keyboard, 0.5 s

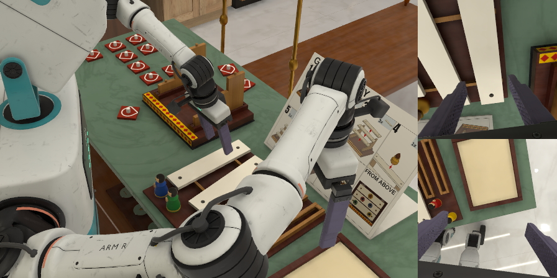R 177 650 569, 0 100 0, 23 0 -97, 128. L 30 890 1017, 21 97 15, -60 0 80, 68. Base. Camera 981, 0 65 76, 100 0 0

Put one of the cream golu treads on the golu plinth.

L> a1 f56
